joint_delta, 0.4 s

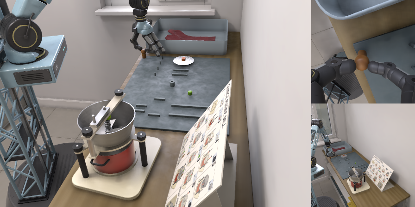R joints -29 39 7 111 -9 31 83, 566 355 56, 0 0 -100, 76 -65 0, 20, tips 0 -25 158, 30 116 164, 0 18 160, -30 119 162. Torso joints 485. Base. Camera 494 -1170 711, 6 83 -56, 99 -12 -7

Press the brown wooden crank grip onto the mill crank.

R501488502502503509498485t500506498i500500501m500491496r500491506 B500500500
